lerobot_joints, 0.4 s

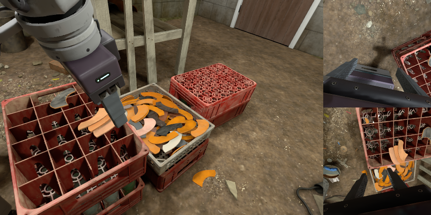R joints 73 30 112 31 29 -54, 242 -554 483, 30 -11 -95, 69 71 14, 57. L joints -32 37 96 0 47 32, 406 -27 482, 0 0 -100, 0 -100 0, 110. Torso joints 214. Camera -6 -642 705, 76 -2 -65, 4 -100 8
{"right_j1.pos": 73.0, "right_j2.pos": 30.3, "right_j3.pos": 112.4, "right_j4.pos": 31.3, "right_j5.pos": 29.3, "right_j6.pos": -53.8, "right_grip.pos": 52, "left_j1.pos": -31.7, "left_j2.pos": 37.0, "left_j3.pos": 95.6, "left_j4.pos": 0.0, "left_j5.pos": 47.3, "left_j6.pos": 31.6, "left_grip.pos": 100, "t1.pos": 214.2}

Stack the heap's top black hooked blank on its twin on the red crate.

{"right_j1.pos": 67.8, "right_j2.pos": 35.0, "right_j3.pos": 112.8, "right_j4.pos": 55.6, "right_j5.pos": 17.5, "right_j6.pos": -42.3, "right_grip.pos": 52, "left_j1.pos": -31.7, "left_j2.pos": 37.0, "left_j3.pos": 95.6, "left_j4.pos": 0.0, "left_j5.pos": 47.3, "left_j6.pos": 31.6, "left_grip.pos": 100, "t1.pos": 214.2}
